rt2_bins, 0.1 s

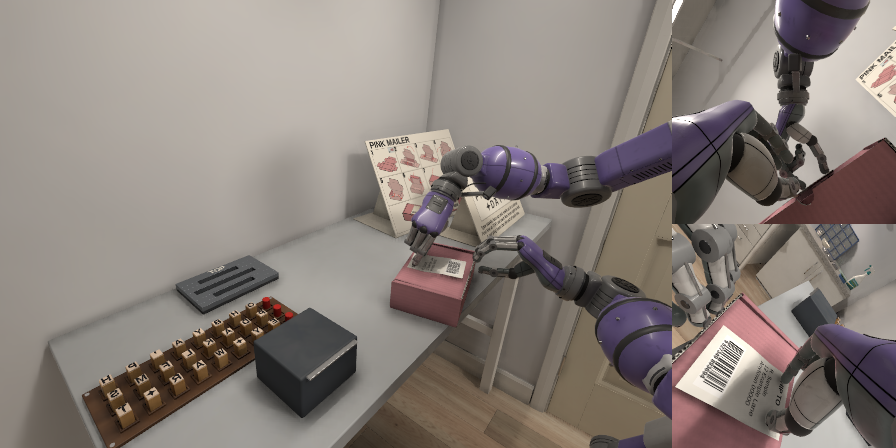R 521 14 81, 25 4 -97, -11 99 2, 22, tips 15 21 124, 15 72 126, 7 43 74, -10 40 66. L 397 -14 97, 89 18 -42, -43 -1 -90, 18, tips 15 -30 124, 21 -63 125, 4 -63 125, -13 -64 122. Base. Camera 252 673 449, 56 -73 -39, -79 -61 1

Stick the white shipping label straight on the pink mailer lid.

0 128 128 128 128 128 128 166 129 128 129 128 128 128 128 128 128 128 128 128 128 128 128 128 128 128 206 128 128 128 128 128 128 128 128 128 128 128 128 128 128 128
